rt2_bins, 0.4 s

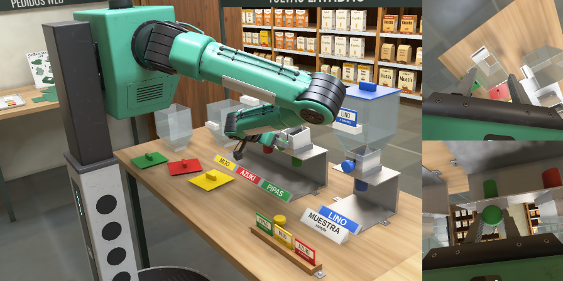R 459 -228 183, 85 0 -53, 0 100 0, 36. L 428 473 361, 1 0 -100, 73 -68 1, 60. Base. Camera -396 -1209 710, 48 80 -36, 84 -53 -8

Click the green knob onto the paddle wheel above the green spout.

0 130 128 130 127 154 129 195 128 128 128 128 128 128 117 128 128 128
